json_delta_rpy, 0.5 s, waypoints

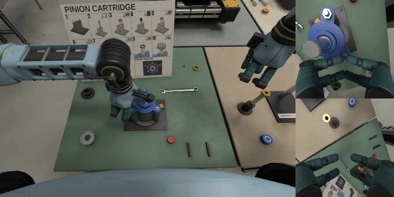R 372 -296 216, 0 1 -100, -86 51 0, 22, tips 19 -19 109, 19 19 109, -19 19 109, -19 -19 109. L 335 59 104, 0 -1 -100, -93 37 0, 3, tips 19 10 109, 19 -10 109, -19 -5 107, -19 5 107. Base. Camera 120 -3 546, 49 -1 -87, -3 -100 0

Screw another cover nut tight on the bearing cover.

{"right": {"position": {"x": -0.2, "y": -0.1, "z": 0.2}, "thumb": {"thumb_x": 0.0, "thumb_y": 0.1, "thumb_z": 0.5}, "index": {"index_x": 0.0, "index_y": -0.1, "index_z": 0.1}, "middle": {"middle_x": 0.0, "middle_y": -0.1, "middle_z": 0.1}, "ring": {"ring_x": 0.0, "ring_y": 0.1, "ring_z": 0.1}}, "left": {"position": {"x": 1.8, "y": -1.0, "z": -0.3}, "rotation": {"roll": 0.1, "pitch": -0.3, "yaw": -7.5}, "grip": 0.00, "thumb": {"thumb_x": 0.0, "thumb_y": -10.1, "thumb_z": -7.0}, "index": {"index_x": 0.0, "index_y": 15.0, "index_z": -12.0}, "middle": {"middle_x": 0.0, "middle_y": 11.0, "middle_z": -9.0}, "ring": {"ring_x": 0.0, "ring_y": -11.0, "ring_z": -9.0}}, "base": {"forward": -0.1, "left": 0.0, "turn_left": 0.0}}
